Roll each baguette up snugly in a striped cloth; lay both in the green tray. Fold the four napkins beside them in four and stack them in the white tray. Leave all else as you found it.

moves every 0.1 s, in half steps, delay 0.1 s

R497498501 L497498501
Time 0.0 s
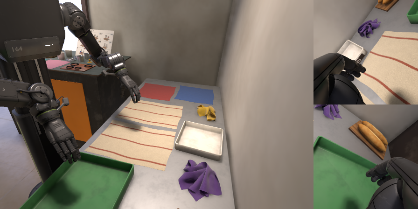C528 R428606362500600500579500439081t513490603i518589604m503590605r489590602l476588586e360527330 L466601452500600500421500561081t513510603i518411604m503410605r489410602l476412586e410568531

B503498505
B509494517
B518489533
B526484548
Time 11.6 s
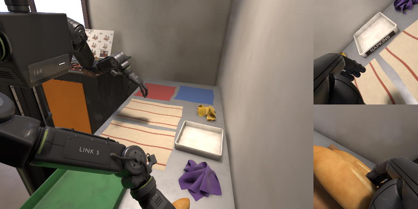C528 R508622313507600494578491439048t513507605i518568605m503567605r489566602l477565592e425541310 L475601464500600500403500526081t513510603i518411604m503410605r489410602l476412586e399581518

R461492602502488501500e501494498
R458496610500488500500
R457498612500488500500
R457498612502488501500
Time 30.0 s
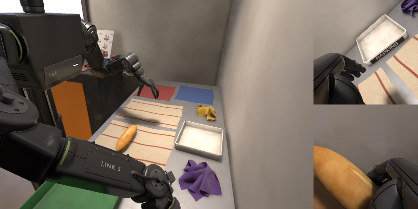C528 R524621299514598490581482445046t513510605i518568605m503568605r490568602l477570592e438538303 L490601460500600500403500526081t513510603i518411604m503410605r489410602l476412586e414581514

R459480601502486501500
R457484609502486501500t498512499m501496500l500499500
R456488611500484500500e500498500
R455488613500484500500e509496505
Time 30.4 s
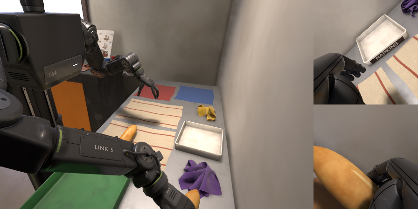C528 R518617315515598491585483450046t512510605i518568605m503568605r490568602l477570592e435536301 L490601460500600500403500526081t513510603i518411604m503410605r489410602l476412586e414581514

R456490614500484500500e514500511
R456492614502486501500t501513498l500499500e519506516
R459494613502486501500e525508521
R461500614502488501500e531514530
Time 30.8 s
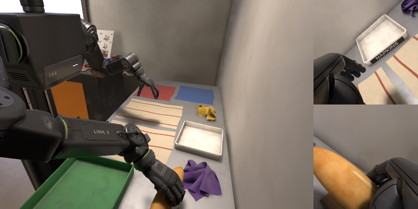C528 R511615333516598492589482458046t511509604i518568605m504568605r490568602l477569592e437536302 L490601460500600500403500526081t513510603i518411604m503410605r489410602l476412586e414581514

R463504613500488500500e538518538
R467506615500488500500e539524544
R469508616500488500500e544524551
R469510616502490501500e549518559
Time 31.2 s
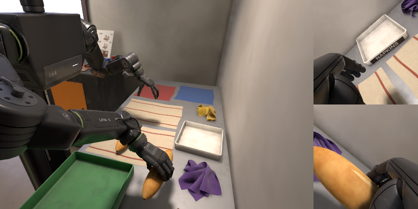C528 R505616352516598493592482464046t512510604i518568605m504568605r490568602l477568592e442538307 L490601460500600500403500526081t513510603i518411604m503410605r489410602l476412586e414581514

R467510615502490501500e549520566
R469510612502490501500e544524568
R472508607500490500500e538528566
R475508594500492500500t501512499m499496499l500499500e532526563
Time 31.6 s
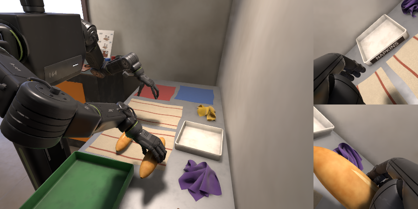C528 R500618371516599495594483470046t512510604i518568605m504568605r490568602l477568592e450542317 L490601460500600500403500526081t513510603i518411604m503410605r489410602l476412586e414581514

R477506579500492500500e532510560
R482504559e530496552
R488502540e524490542
R492502521e515490525
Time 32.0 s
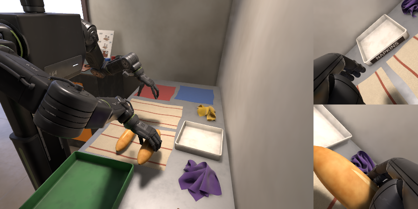C528 R496619386516599495595483474046t512510604i518568605m503568605r490568602l477567592e456544328 L490601460500600500403500526081t513510603i518411604m503410605r489410602l476412586e414581514

R495500509e507492511
hold
hold
hold
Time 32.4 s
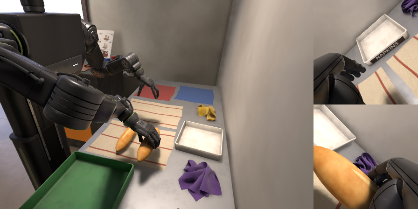C528 R496620389516599495595483474046t512510604i518568605m503568605r490568602l477567592e457543331 L490601460500600500403500526081t513510603i518411604m503410605r489410602l476412586e414581514

hold
R498498499
R499498497
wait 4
B499504500
B496512500
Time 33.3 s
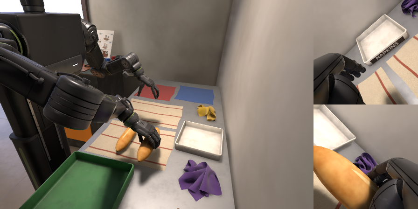C528 R496620389516599495595483474046t512510604i518568605m503568605r490568602l477567592e457543331 L490601460500600500403500526081t513510603i518411604m503410605r489410602l476412586e414581514

B493520500
B490528500
B487536500
B485543499
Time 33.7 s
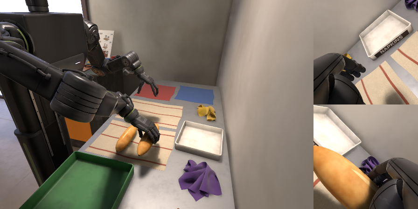C528 R495620398516599496595483474046t512510604i518568605m503568605r490568602l477567592e457543339 L489600470500600500403500526081t513510603i518411604m503410605r489410602l476412586e413581522

B483549499
B481554500
B480558500
B479561499
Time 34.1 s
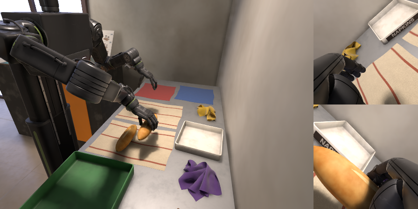C528 R493620422516599496595483474046t512510604i518568605m503568605r490568602l477567592e455543361 L488601493500600500403500526081t513510603i518411604m503410605r489410602l476412586e412581544

B478562499
B477563500
B478563500
B479561500
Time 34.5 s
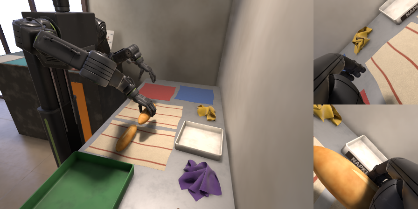C528 R491620450516599495595483474046t512510604i518568605m503568605r490568602l477567592e453543389 L486601522500600500403500526081t513510603i518411604m503410605r489410602l476412586e410581572

B479558500
B480555499
B483550499
B485544500
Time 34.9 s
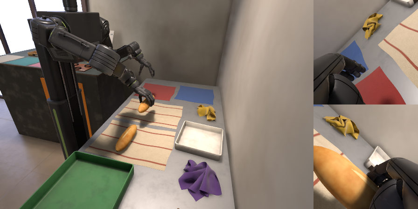C528 R489620477516599495595483474046t512510604i518568605m503568605r490568602l477567592e450543416 L484601549500600500404500526081t513510603i518411604m503410605r489410602l476412586e408581599

B487537500
B489530500
B492522500
B495514500
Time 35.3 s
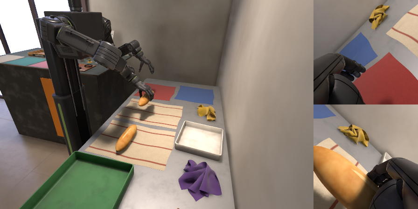C528 R488620493516599495595483474046t512510604i518568605m503568605r490568602l477567592e449543433 L483601565500600500404500526081t513510603i518411604m503410605r489410602l476412586e407581617

hold
hold
hold
R497506498 B500500500
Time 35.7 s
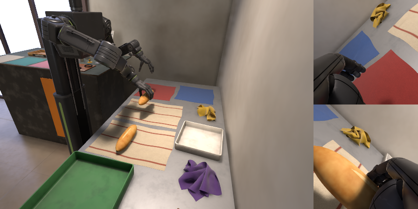C528 R488620495516599495595483474046t512510604i518568605m503568605r490568602l477567592e449543437 L482601567500600500404500526081t513510603i518411604m503410605r489410602l476412586e407581620

R495514504500498500500
R494530503500494500500
R494544499500492500500
R493556496502490501500e492526505
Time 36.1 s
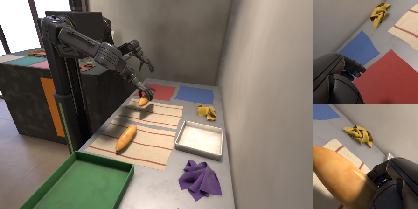C528 R487623495516599496595483475046t512510604i518568605m503568605r490568602l477567592e449545438 L482601567500600500403500526081t513510603i518411604m503410605r489410602l476412586e406581621

R491560495502490501500e493528508
R492556498502492501500e491530507
R494550499502494501500e486538504
R496540500500496500500e484536500
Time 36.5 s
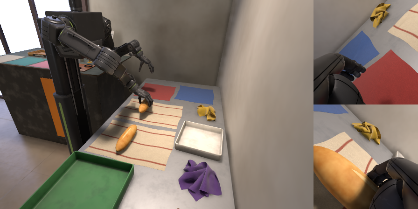C528 R487633495516599497597484480046t512510604i518568605m503568605r490568602l477567592e447550439 L482601567500600500404500526081t513510603i518411604m503410605r489410602l476412586e406581621

R497532498t499512499i499492499m501496499r501498500l500499500e482534499
R497522498e487526499
R498512499
R497506498
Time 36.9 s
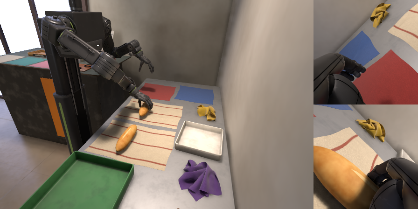C528 R486638495515599497597484482046t512509604i517568605m503568605r490568602l477567592e445555439 L482601567500600500404500526081t513510603i518411604m503410605r489410602l476412586e406581621

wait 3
R498500499t500510499i500494499m500497499l500499500
Rt500503500i500498500m500499500r500499500
Rt500499500i500501500m500501500r500501500l500501500
Rt500499500i500501500r500502500l500502500
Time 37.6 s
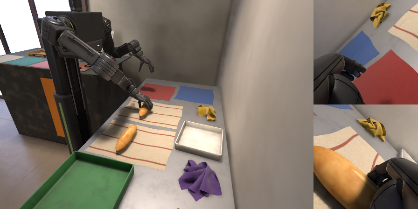C528 R486639495516599497597484482048t512508604i517568605m503568605r490568602l477567591e444556439 L482601567500600500404500526081t513510603i518411604m503410605r489410602l476412586e406581621

Rt500499500i500502500m500502500r500502500l500503500
Rt500499500i500502500m500503500r500503500l500503500
Rt500495500i500506500m500506500r500506500l500506500
Rt500490500i500509500m500509500r500510500l500511498
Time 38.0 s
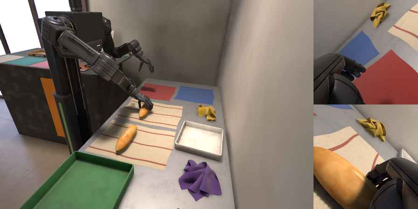C528 R486639495516599497597484482053t512506604i517571605m503571605r490571602l477570592e444556439 L482601567500600500404500526081t513510603i518411604m503410605r489410602l476412586e406581621

Rt500492500
Rt501497500l500505498
Rm500502500r499502500
hold
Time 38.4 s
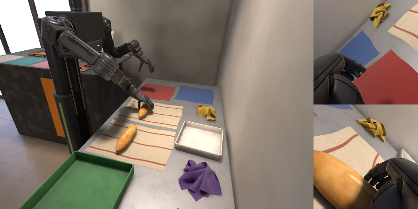C528 R486639495516599497597484482069t512498604i517579605m503579605r490580602l477580590e444556439 L482601567500600500404500526081t513510603i518411604m503410605r489410602l476412586e406581621

hold
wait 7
R498490499
R498480499
R498462499
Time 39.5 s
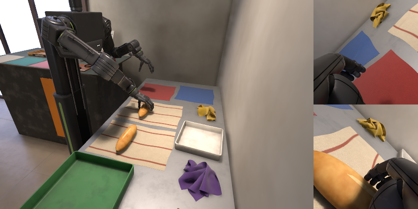C528 R486639495516599497597484482069t513498604i517580605m503580605r489581602l477578590e444556439 L482601567500600500404500526081t513510603i518411604m503410605r489410602l476412586e406581621

R498448499
R498440499e509462484
R498438499e511460486
R498448499
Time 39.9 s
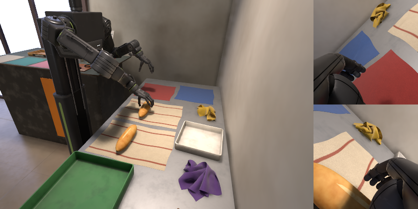C528 R486631495516599497597484482069t513498604i517580605m503580605r489581602l477578590e445552436 L482601567500600500404500526081t513510603i518411604m503410605r489410602l476412586e406581621

R498462499
R498478499
R498488499
hold
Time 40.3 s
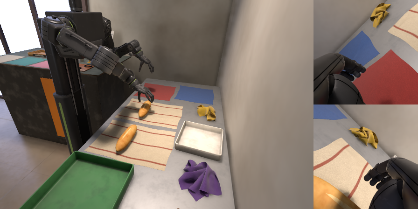C528 R486624495516599497597484482069t513498604i517580605m503580605r489581602l477578590e446548435 L482601567500600500403500526081t513510603i518411604m503410605r489410602l476412586e407581621

hold
hold
R492500498500498500500t500508500i500494500m500494500r500495500l499494501 L494504494500502500500t500495501i500505501m500506500r500506500l500504502e501494505
R485498494499494502500t500513500i500488500m500488500r500489500 L491510488500506500500t500489501i500511501m500511500r500511500l500508504e503488511
R473498486500490504500t500505500i500498500m500499500r500493500l499498501 L485520477500512500500t500489501i500513501m500512500r500512500l500508504e507480520
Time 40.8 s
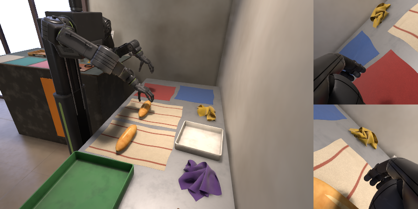C528 R486624495516599497597484482066t513500604i517578605m503579605r489580602l477576591e446547434 L482601567500600500404500526081t513509604i518413605m503412605r489412602l476413586e407581621

R465498481500486504500t500509500i500496500m500498500r500493500l500498499 L480528467500516500500t500488500i500511500m500512500r500512500l500506503e510476527
R450498475499480506500t500503500i500496500m500496500r500497500l500500499 L471540455500522500500t500489500i500511500m500512500r500512500l501508502e513476526
R440498472498476508500t500503500i500498500m500498500r500497500l500498499 L463550445500528500500t500495500i500502500m500501500r500506500l501507502e506488513
R431498467498472508500t500508500i500495500m500496500 L458560438500532500500t501480498i500510499m500505499r500504500l500507501e499502497
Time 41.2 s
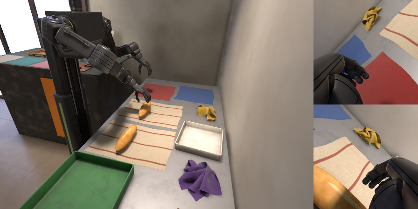C528 R481624492513599498598486489048t513511604i517570605m503572605r489570602l477570592e444546430 L480605562500600500406500534053t513494605i518429606m503428605r490428602l477423591e408577624

R425502465498468511500t500499500i501500500m501500500e461486440 L456564432500536500500t500497500i500502500m500503500e496514486
R424506464498466511500t500504500i500497500m500498500e445502433 L457564431498536499500t501487498i500508499m500507499
R424512467498466511500t500496500i500501500m500498500e431518429 L458562429498538499500t499506500i500498500m500501500
R426520468499466509500i499500500e421526433 L460560430498538499500
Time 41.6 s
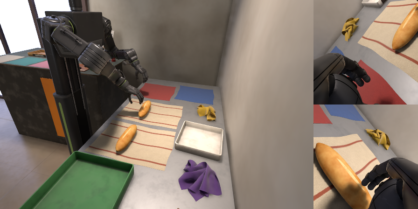C528 R469624487509600498599492507043t513514604i518568605m504570605r489569602l477569592e438543421 L473616552500600501415499552037t513483604i518435605m503433605r490432602l477430592e408578623

R428526472499466509500i500501500e417530440 L463556432500538500500
R432530474502468508500t500499500e421526449 L466552436500538500500
R436532479502468508500e428522457 L468548440500536500500
R446530482501472505500e439518466 L472542449497532501500
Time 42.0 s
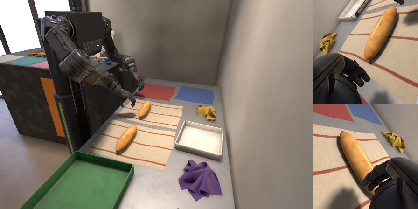C528 R457628482504600499596497526044t513511604i517568605m503568605r489569602l477569592e425548410 L467626540500600501428500569043t512488604i518433605m503433605r490432602l477430592e409582619

R455524485501478505500e454510475 L477534456497526501500
R467518490500484504500e465508481 L483524469497518501500
R476512493501488503500 L489516480500512500500
R486506496 L493508489
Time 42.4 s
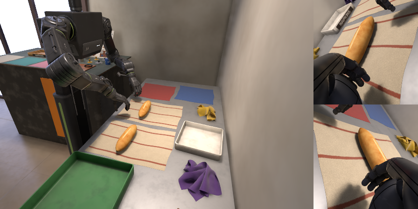C528 R449632479500600500592500540044t513511604i518568605m503568605r489569602l477569592e416550405 L463632532500600500440500580043t512488604i518433605m503432605r490432602l477430592e412585615

L496504495500504500500
hold
hold
hold
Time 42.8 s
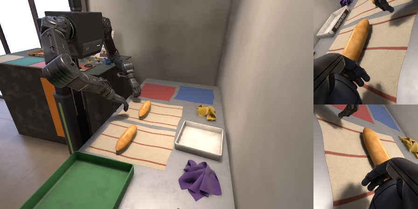C528 R448633479500600500591500542044t513511604i518568605m503568605r489569602l477569592e414551405 L462633531500600500443500582043t512488604i518433605m503432605r490432602l477430592e413585615

hold
hold
R499500502 L497498501
hold
hold
L497498501
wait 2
R499504502 L499504502
R499510502 L501510503
R501520503 L505520503
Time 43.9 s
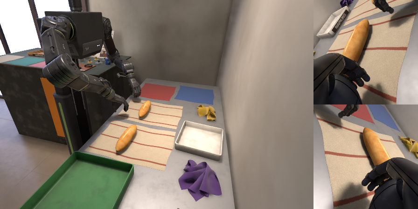C528 R448634479500600500591500542044t513511604i518568605m503568605r489569602l477569592e415551405 L462633531500600500443500582043t512488604i518433605m503432605r490432602l477430592e412585615

R502526504 L507528504
R502530504 L509532505
R502530504 L507530504
R501526503 L503526502
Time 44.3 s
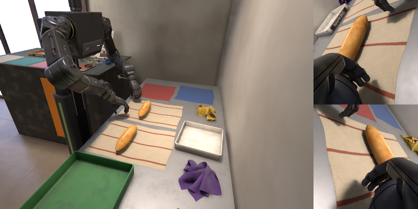C528 R448638479500600500591500542044t513511604i518568605m503568605r489569602l477569592e415554406 L463638531500600500443500582043t512488604i518433605m503432605r490432602l477430592e413586614

R499520502 L502520501
R499512502 L500514500
R498508499
L497504501
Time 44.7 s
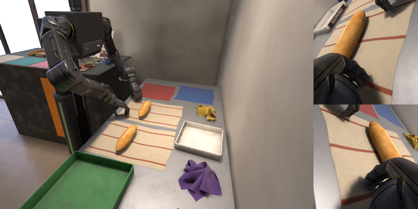C528 R449641480500600500591500542044t513511604i518568605m503568605r489569602l477569592e415556407 L464641532500600500443500582043t512488604i518433605m503432605r490432602l477430592e413586614

hold
hold
hold
R499502502 L497500501498500499500
R497502501499500497500 L497502501497500498500
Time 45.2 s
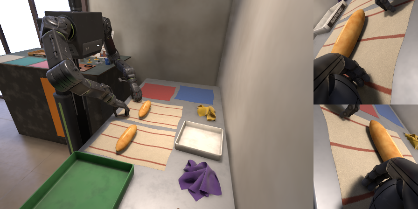C528 R449642479500600500591500542044t513511604i518568605m503568605r489569602l477569592e415556408 L464642532500600500443500582043t512488604i518433605m503432605r490432602l477430592e413586613

hold
R497504501502500497500 L499504502497500498500
Ri500499500
R500504500501500498500 Lt501501500
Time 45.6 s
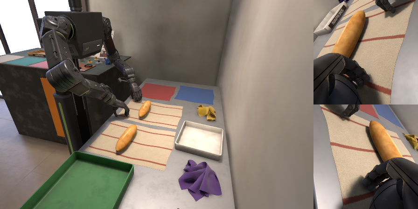C528 R449642480501600500591499542044t512511604i518568605m503568605r489569602l477569592e414557408 L464642532501600499443502582043t512488604i518433605m503432605r490432602l477430592e412586614

Lt501501501
hold
hold
R500504500t500505500i500495500m500495500r500495500l500495500 L501504498t501496500i500505500m500504500r500505500l500504500
R502504501
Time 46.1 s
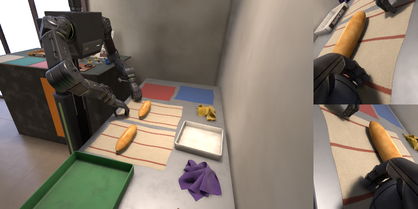C528 R449642480501600501591499542044t512511604i517567605m503568605r489568602l477569592e414557407 L464642532501600498443502582043t512488605i518433605m503433605r490432602l477431592e412586614

R505504503i500495500m500495500r500495500l500495500 L503504495t500495500i500505500m500504500r500505500
R508504502t501505500i500495500m500495500r500495500l500495500 L504504493i500505500m500504500r500505500l500503500
R508504502i500495500m500495500r500495500l500495500 L504504493t500496500i500505500m500504500r500505500l500504500
R508504502t501505500i500494500m500495500r500495500l500495500 L504504493t501496500i500505500m500504500r500505500
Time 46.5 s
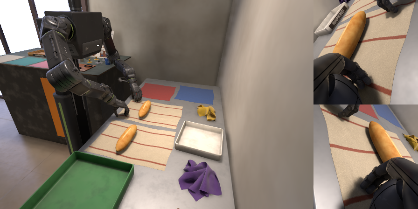C528 R449642480501600501591499542034t512514604i517561605m503561605r489561602l477562592e415557408 L465642531501600498443502582034t512485604i518440605m503438605r490439602l477436592e413586613

R508504502i500494500m500495500r500495500l500495500 L503504495t501495500i500505500m500504500r500505500l500504500
R508504502t500505500i500494500m500495500r500495500l500495500 L504504493t501495500i500505500m500504500r500505500l500504500
R508504502i500494500m500495500r500494500l500495500 L504504493t501495500i500505500m500504500r500505500l500504500
R506504501t500505500i500494500m500495500r500494500l500495500 L504504493t500495500i500505500m500504500r500505500l500505500
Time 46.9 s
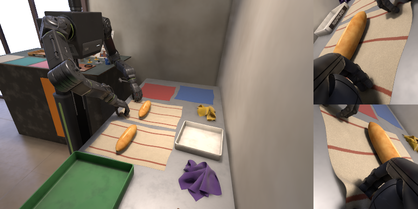C528 R451642481502600501591498542024t512518604i517554606m504554605r489555602l477556592e416557408 L465642530501600498443502582025t512482604i518446605m503443605r490445602l476441592e413587612

R505504503t500505500i500494500m500495500r500494500l500495500 L504504493t500495500i500505500m500504500r500505500l500506500
R505504503t501505500i500493499m500495500r500494500l500495500 L504504493t500495500i500505500m500504500r500505500l500506500
R505504503t501505500i500493499m500495500r500494500l500495500 L504504493t501495500i500505500m500504500r500505500l501506500
R506504501t500505500i500494500m500495500r500494500l500495500 L504506493t501495500i500506500m500504500r500506500l501506500
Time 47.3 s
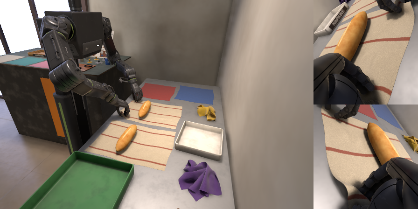C528 R452642481502600501591498542012t512522604i517547605m504548605r489547603l477549592e416557409 L466642529501600498443502582015t512477605i518452606m503448605r490452602l476448592e414588611

R508504502t500505500i500495500m500495500r500494500l500495500 L504506493t501495500i500506500m500504501r500506500l500506500
Rt500505500i500495499m500495500r500494500l500495500 Lt500494500i500506499m500504500r500506500l500506499
R503504502t500505500i500496499m500495500l500495500 L504504498t500494500i500506498m500505500r500506500l500506499
Rt500505500i500497499m500495500l500496500 Lt500494500m500505500l500506500
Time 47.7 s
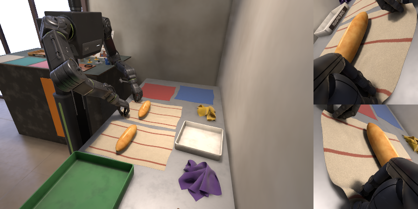C528 R453642482502600501591498542001t512527604i518540605m504542605r489540603l477543592e417557409 L467642528501600498443502582003t512472605i518459605m503453605r489459603l477455592e414588610

Rt500506500 Lt500494500m500505500
Rt501507499 Lt501494500m500505500
Rt501509498i500496499m500497499 L500506500t501493500m500505500
Rt502517494i499491496m501495497 Lt501492499
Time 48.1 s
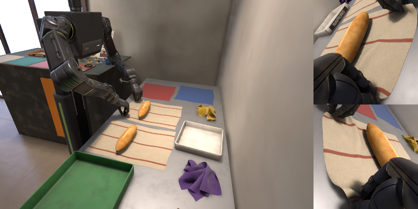C528 R453642482502600501591498542000t512528605i518540605m503540606r489538603l477540592e418557410 L467642527501600498443502582000t512468606i518460605m503459606r489462603l476460592e415588610

Rt503525490i498487494m501492496 Lt501490498i499501500m500503499
Rt503527489 Lt502483494i499506498m501505497
Lt503475489i498511495m501507496
Ri498487494 Lt503473488i498513494m501508496
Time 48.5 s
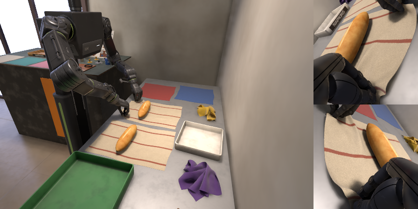C528 R453642482502600501591498542000t512528605i518540605m504540606r489538603l477540592e417557410 L467642527501600498443502582000t512465605i518459605m504460606r489462603l477460592e415588610

hold
hold
R500502500 L499502502
R501498498e508494502 L497496501
R504488498499500502500 L497488501503500499500i496513494
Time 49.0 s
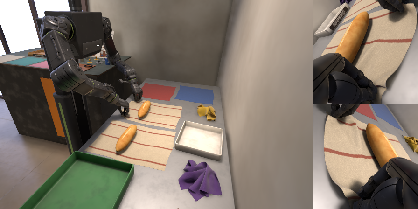C528 R453642482502600501591498542000t512528605i518539605m504540606r489538603l477540592e417557409 L467642527501600498443503582000t514463605i520459605m506461606r489462603l477460592e414588610

R506478497m500491495 L500476500
R511466497500502504500 L504466500502498504500
R515462495499504509500 L511460497505496508500
R522460494502506513500 L517460494505494512500
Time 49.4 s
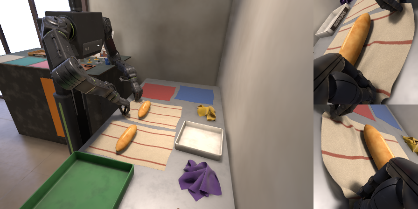C528 R454639481501600500591499542000t513529605i518539604m502539606r489538603l477540592e419554409 L467639527501600499442501582000t514462605i518457606m506461606r489462603l477460592e415588610

R524460495502508513500m502493496 L522460494504492514500
R521466496503506511500 L519468495503494511500
R514474496502504508500 L514476496502496508500
R508486498501502505500 L508486498501498505500
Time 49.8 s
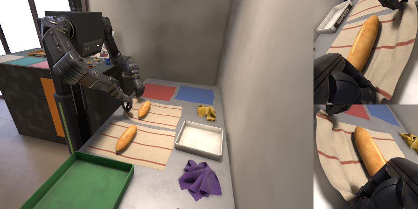C528 R458633480494600501592505539000t513530605i518539605m502538606r489538603l477540592e422548408 L470632527494600501439495579000t514463605i518457606m506461606r489462603l477460592e420589608

hold
R500498500 L500496500
hold
hold
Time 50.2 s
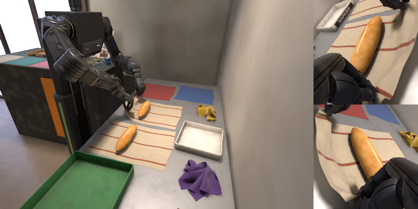C528 R459631480491600502592507538000t513530605i518539605m503539606r489538603l477540592e423546408 L472631526492600502439493579000t514463605i518457606m506461606r489462603l477460592e422589607

hold
R500496500500502500500 L500498500502498501500
R504494498501502503500 L505494499
R512488495501504505500 L513488498502496504500
R518482492500506507500 L520482498503494506500
R524474491501508510500e521464503 L527474497503492511500
